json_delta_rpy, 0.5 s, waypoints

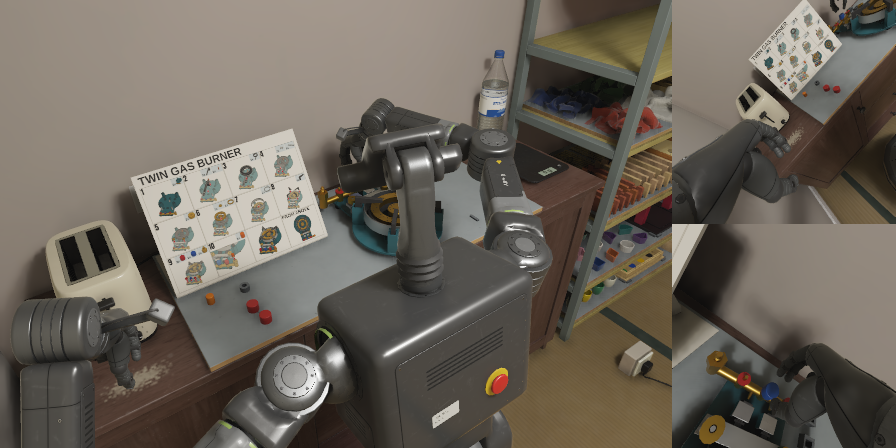R 707 -304 122, 0 0 -100, 100 0 0, 32, tips 15 24 124, 24 71 125, 6 71 126, -10 41 64, -21 39 58. L 216 408 258, 0 0 -100, -97 26 0, 34, tips 15 -23 124, 23 -71 126, 6 -71 126, -10 -40 66, -22 -39 60. Base. Camera -366 374 847, 71 -40 -59, -53 -85 -5

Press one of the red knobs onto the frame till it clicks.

{"right": {"position": {"x": -12.8, "y": 13.2, "z": 31.6}, "rotation": {"roll": -0.2, "pitch": -0.1, "yaw": -0.4}, "grip": 0.40, "thumb": {"thumb_x": 0.0, "thumb_y": -3.0, "thumb_z": 1.0}, "index": {"index_x": -0.2, "index_y": 3.0, "index_z": 0.0}, "middle": {"middle_x": 0.0, "middle_y": 2.9, "middle_z": 0.0}, "ring": {"ring_x": 0.0, "ring_y": -1.0, "ring_z": 1.9}, "little": {"little_x": 0.1, "little_y": 0.0, "little_z": 1.7}}, "left": {"position": {"x": 0.5, "y": -0.3, "z": 0.0}, "grip": 0.36, "thumb": {"thumb_x": -0.2, "thumb_y": 0.7, "thumb_z": -0.1}, "ring": {"ring_x": 0.0, "ring_y": -0.1, "ring_z": -0.4}, "little": {"little_x": 0.2, "little_y": 0.0, "little_z": 0.0}}, "base": {"forward": 0.1, "left": -0.1, "turn_left": 0.0}}
